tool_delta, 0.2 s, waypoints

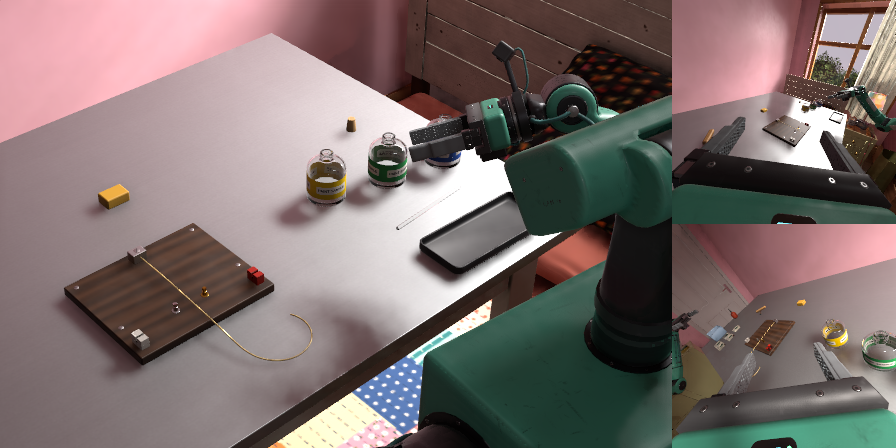R 127 849 1289, -95 31 -3, 8 33 94, 85. L -386 773 801, 29 7 95, 96 1 -29, 110. Camera 1834, 1 61 79, 100 -1 0

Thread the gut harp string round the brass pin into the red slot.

R496465536487490503492 L500500500
